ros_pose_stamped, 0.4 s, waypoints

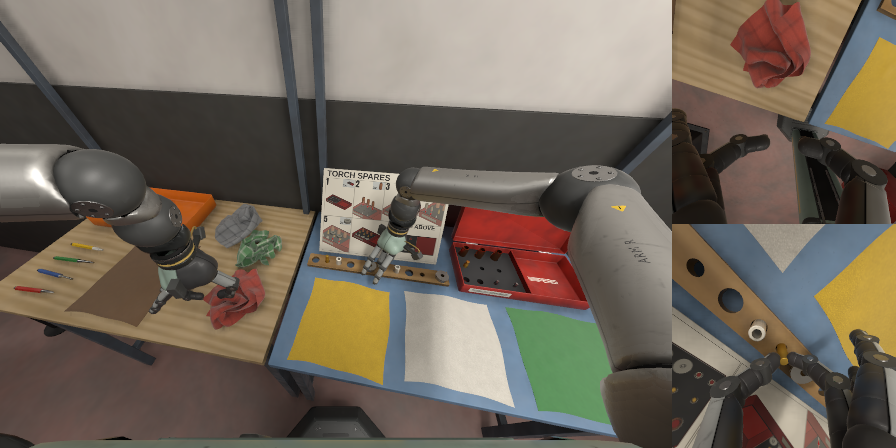R 569 -164 47, -8 8 -99, -68 73 11, 5, tips 0 -12 144, 23 79 144, 0 10 146, -23 83 143. L 366 269 212, 0 1 -100, 10 -100 -1, 28, tips 0 24 129, 23 -102 129, 0 -22 130, -23 -103 129. Base. Head 0 45. Camera 137 1 668, 70 0 -71, 0 -100 0
right_pose: {position: {x: 0.5693, y: -0.1642, z: 0.0471}, orientation: {x: 0.366, y: -0.929, z: -0.053, w: 0.022}}
right_gripper: {position: 0.0051}
right_thumb: {thumb_x: 0.0000, thumb_y: -0.0125, thumb_z: 0.1445}
right_index: {index_x: 0.0230, index_y: 0.0795, index_z: 0.1443}
right_middle: {middle_x: 0.0000, middle_y: 0.0103, middle_z: 0.1460}
right_ring: {ring_x: -0.0230, ring_y: 0.0833, ring_z: 0.1428}
left_pose: {position: {x: 0.3657, y: 0.2687, z: 0.2124}, orientation: {x: -0.999, y: -0.048, z: -0.001, w: 0.004}}
left_gripper: {position: 0.0282}
left_thumb: {thumb_x: 0.0000, thumb_y: 0.0238, thumb_z: 0.1288}
left_index: {index_x: 0.0230, index_y: -0.1022, index_z: 0.1294}
left_middle: {middle_x: 0.0000, middle_y: -0.0221, middle_z: 0.1303}
left_ring: {ring_x: -0.0230, ring_y: -0.1026, ring_z: 0.1290}
base: {forward: 0.0000, left: 0.0000, turn_left: 0.000}
head: {pan: 0.000, tilt: 0.785}

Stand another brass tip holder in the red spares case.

right_pose: {position: {x: 0.5693, y: -0.1642, z: 0.0721}, orientation: {x: 0.366, y: -0.929, z: -0.053, w: 0.022}}
right_gripper: {position: 0.0000}
right_thumb: {thumb_x: 0.0000, thumb_y: -0.0050, thumb_z: 0.1415}
right_index: {index_x: 0.0230, index_y: 0.0775, index_z: 0.1451}
right_middle: {middle_x: 0.0000, middle_y: -0.0013, middle_z: 0.1411}
right_ring: {ring_x: -0.0230, ring_y: 0.0780, ring_z: 0.1447}
left_pose: {position: {x: 0.3656, y: 0.2683, z: 0.2123}, orientation: {x: -0.999, y: -0.048, z: -0.001, w: 0.004}}
left_gripper: {position: 0.0289}
left_thumb: {thumb_x: 0.0000, thumb_y: 0.0241, thumb_z: 0.1292}
left_index: {index_x: 0.0230, index_y: -0.1021, index_z: 0.1296}
left_middle: {middle_x: 0.0000, middle_y: -0.0221, middle_z: 0.1302}
left_ring: {ring_x: -0.0230, ring_y: -0.1027, ring_z: 0.1290}
